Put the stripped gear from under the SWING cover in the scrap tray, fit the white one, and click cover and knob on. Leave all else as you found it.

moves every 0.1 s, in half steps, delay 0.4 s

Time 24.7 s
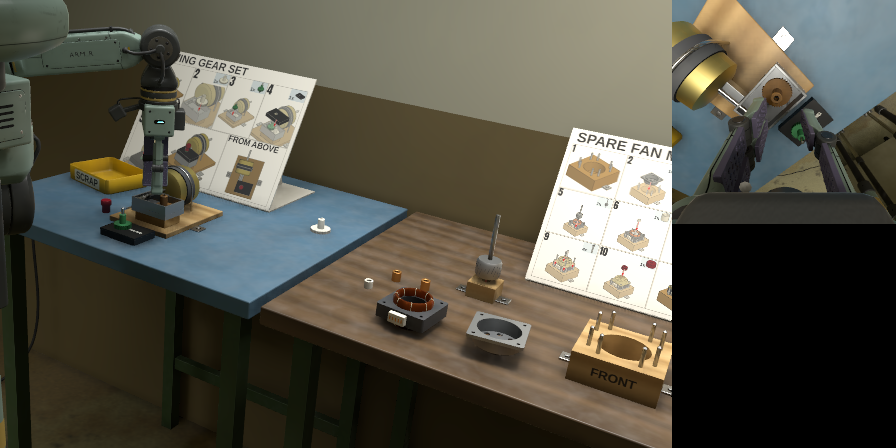C519 R426608600500600499526500404038e341562573

hold
hold
R500508500500500500495
R500518500500500500489
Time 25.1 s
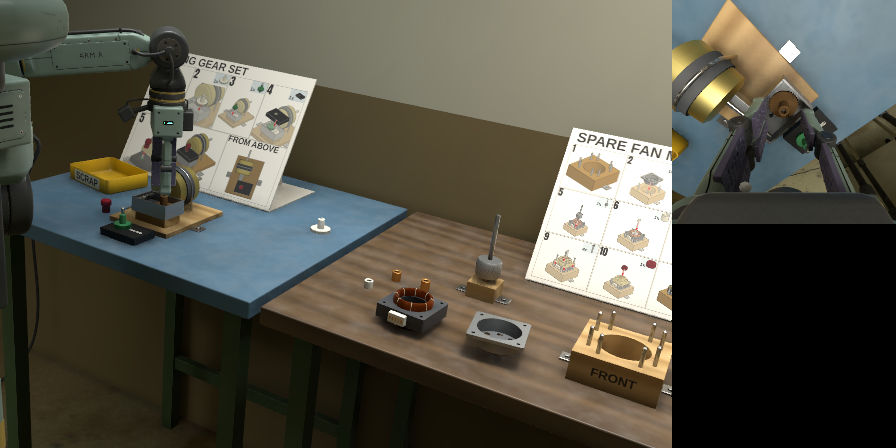C519 R427609601500600500526500404038e342562573

R500524500
R499522502500500500491
R500514500
R500510500
hold
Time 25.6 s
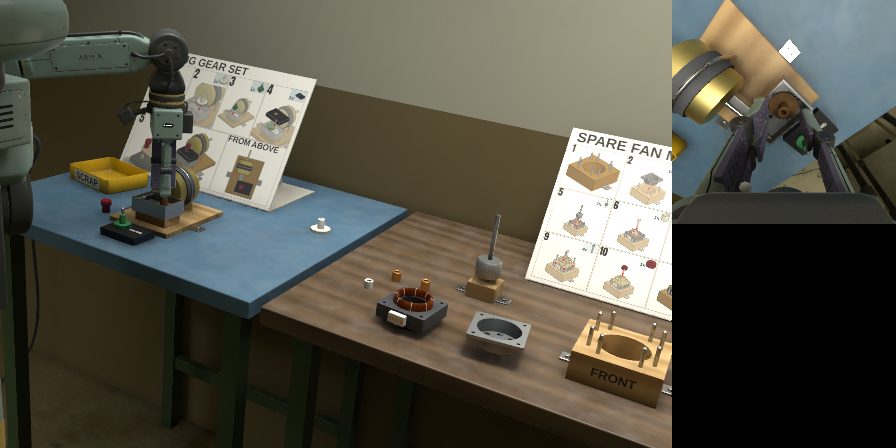C519 R427611601500600500526500404029e342564574

hold
R500502500500500500477
hold
hold
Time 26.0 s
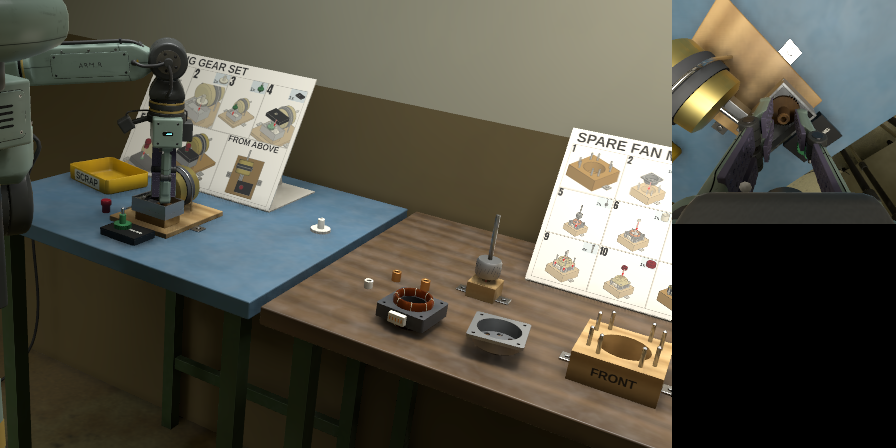C519 R427614601500600500526500404024e341565574

hold
hold
hold
hold
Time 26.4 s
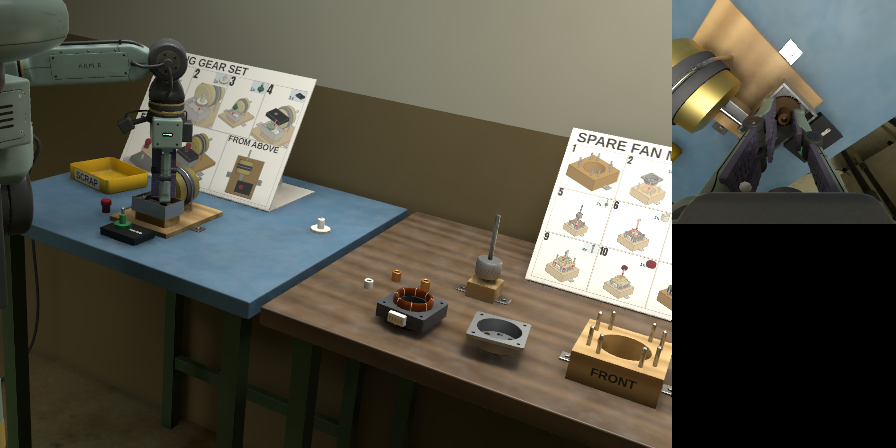C519 R427614601500600500526500404013e341565574

hold
R500474500
R495448503e504470493
R480442513
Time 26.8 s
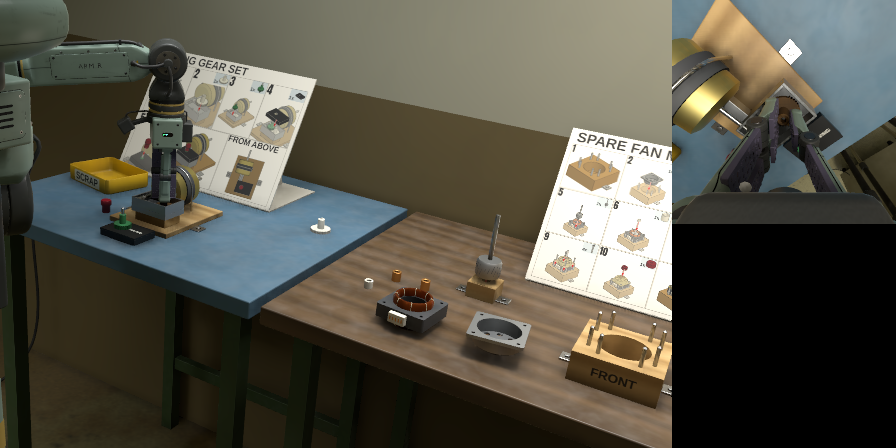C519 R427614601500600500526500404012e341565574

R459454527
R440472547
R427488562e470506483
R423498571e472508483
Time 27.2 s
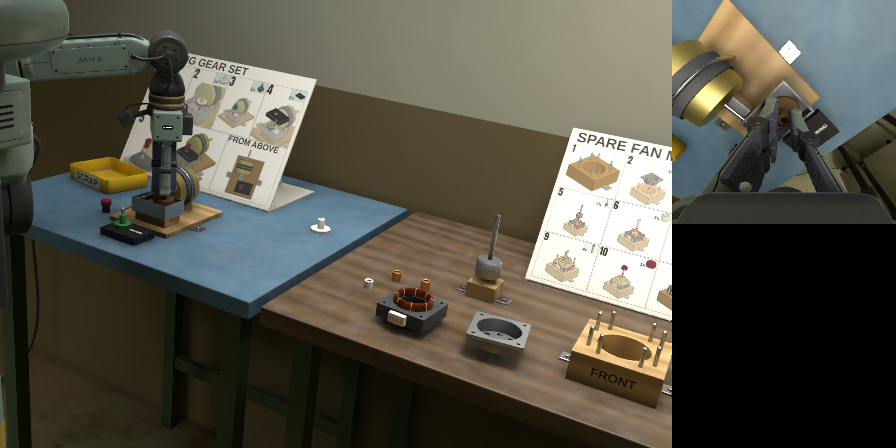C519 R426607601500600500526500404012e341561573

R425506576e479508487
R431510578
R434514583
R441518585
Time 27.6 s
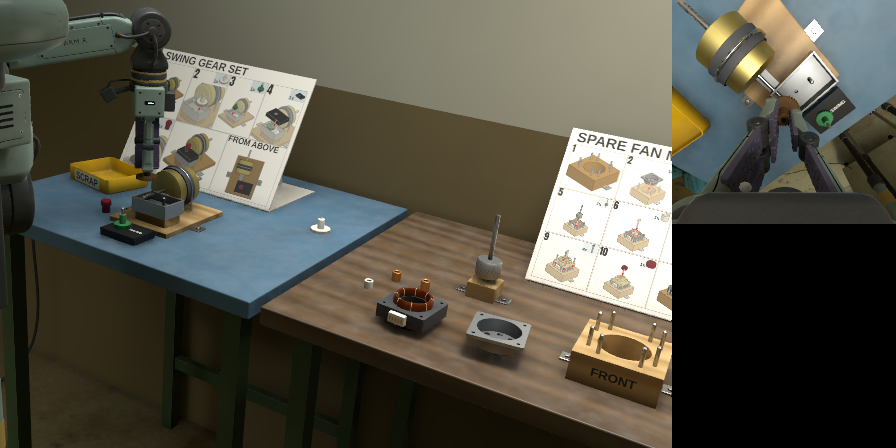C519 R415602610501600500526500404012e337562570

R447520588e516510515
R450524592e522508517
R457522589e532508524
R464526585e536512525
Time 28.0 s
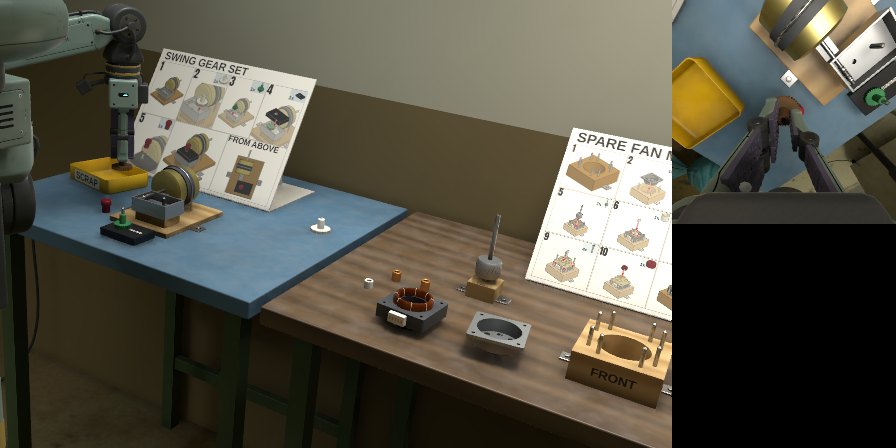C519 R399604628501600499526499404012e334566570

R474526574
R485522550
R493518531
R499512516
